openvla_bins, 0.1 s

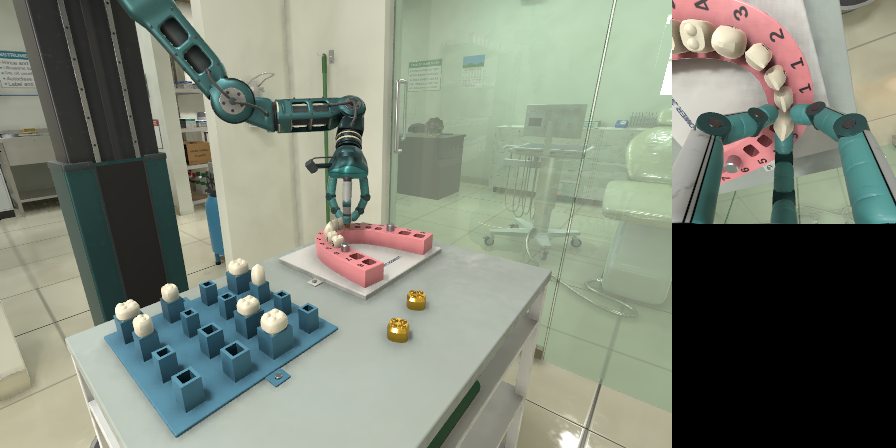R 26 -19 827, -1 96 28, 6 -28 96, 14, tips 0 -15 152, 13 8 153, -14 8 152. Base. Camera 321, -2 -95 -32

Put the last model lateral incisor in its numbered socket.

128 130 129 128 128 128 0 128 128 128 128 128 128 128 128 128 128 128 128
